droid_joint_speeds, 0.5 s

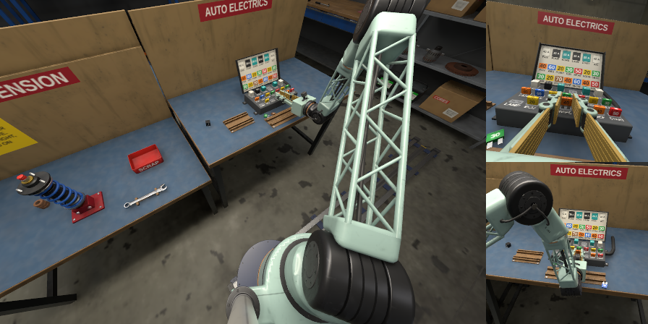R joints 23 63 102 126 71 12, 1025 -142 942, 87 46 -17, 47 -88 0, 28. Torso joints 166. Base. Camera 52 203 1585, 57 -5 -82, -9 -100 0

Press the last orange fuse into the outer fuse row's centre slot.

[0.00, 0.02, -0.01, 0.00, 0.00, -0.01, 0.90, 0.000, 0.000, 0.000, 0.000]
